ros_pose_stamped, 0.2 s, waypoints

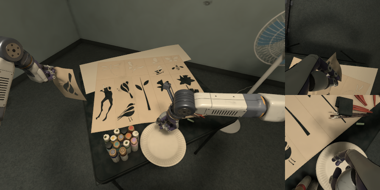R 423 -97 115, -8 70 -70, 35 -64 -68, 37, tips 21 44 80, 21 98 126, 3 94 126, -10 40 66, -22 39 60. L 655 374 298, 86 -24 -44, 37 -31 88, 0, tips 14 -42 126, 25 -49 125, 4 -51 121, -10 -40 65, -21 -39 58. Base. Head -5 48. Camera 128 -7 665, 67 -6 -74, -9 -100 0
right_pose: {position: {x: 0.4231, y: -0.0969, z: 0.1153}, orientation: {x: -0.906, y: -0.178, z: -0.030, w: 0.383}}
right_gripper: {position: 0.0366}
right_thumb: {thumb_x: 0.0212, thumb_y: 0.0443, thumb_z: 0.0802}
right_index: {index_x: 0.0209, index_y: 0.0982, index_z: 0.1255}
right_middle: {middle_x: 0.0035, middle_y: 0.0937, middle_z: 0.1256}
right_ring: {ring_x: -0.0099, ring_y: 0.0404, ring_z: 0.0663}
right_little: {little_x: -0.0221, little_y: 0.0389, little_z: 0.0595}
left_pose: {position: {x: 0.6552, y: 0.3736, z: 0.2983}, orientation: {x: 0.724, y: 0.445, z: 0.360, w: 0.385}}
left_gripper: {position: 0.0000}
left_thumb: {thumb_x: 0.0139, thumb_y: -0.0416, thumb_z: 0.1259}
left_index: {index_x: 0.0252, index_y: -0.0492, index_z: 0.1254}
left_middle: {middle_x: 0.0039, middle_y: -0.0515, middle_z: 0.1207}
left_ring: {ring_x: -0.0097, ring_y: -0.0404, ring_z: 0.0648}
left_little: {little_x: -0.0214, little_y: -0.0392, little_z: 0.0581}
base: {forward: 0.0000, left: 0.0000, turn_left: 0.000}
head: {pan: -0.088, tilt: 0.837}

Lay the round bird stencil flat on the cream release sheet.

right_pose: {position: {x: 0.4015, y: -0.1011, z: 0.0913}, orientation: {x: -0.906, y: -0.181, z: -0.026, w: 0.381}}
right_gripper: {position: 0.0370}
right_thumb: {thumb_x: 0.0214, thumb_y: 0.0439, thumb_z: 0.0807}
right_index: {index_x: 0.0209, index_y: 0.0984, index_z: 0.1255}
right_middle: {middle_x: 0.0034, middle_y: 0.0938, middle_z: 0.1256}
right_ring: {ring_x: -0.0099, ring_y: 0.0402, ring_z: 0.0669}
right_little: {little_x: -0.0218, little_y: 0.0386, little_z: 0.0597}
left_pose: {position: {x: 0.6555, y: 0.3736, z: 0.2980}, orientation: {x: 0.724, y: 0.446, z: 0.360, w: 0.384}}
left_thumb: {thumb_x: 0.0155, thumb_y: -0.0493, thumb_z: 0.1235}
left_index: {index_x: 0.0229, index_y: -0.0454, index_z: 0.1241}
left_middle: {middle_x: 0.0047, middle_y: -0.0470, middle_z: 0.1182}
left_ring: {ring_x: -0.0098, ring_y: -0.0404, ring_z: 0.0650}
left_little: {little_x: -0.0207, little_y: -0.0393, little_z: 0.0574}
